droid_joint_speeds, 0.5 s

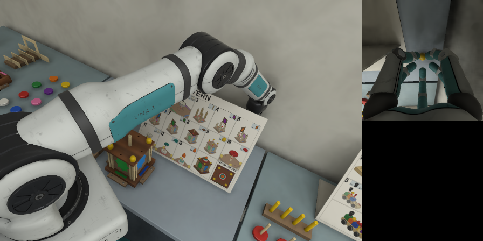R joints -3 74 54 0 52 35, 754 39 43, 0 0 -100, 85 -53 0, 30, tips 0 -23 147, 22 -7 146, 14 18 147, -13 18 147, -22 -7 146. Torso joints 784. Base. Camera 99 -263 755, 50 51 -70, 79 -59 13

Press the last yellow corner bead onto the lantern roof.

[0.00, 0.11, -0.09, 0.00, -0.02, 0.00, 0.87, 0.000, 0.009, -0.004, -0.012, 0.004, -0.006, -0.007, -0.009, -0.006, 0.007, -0.009, -0.006, 0.012, 0.005, -0.006, 0.000, 0.000, 0.000, 0.000]
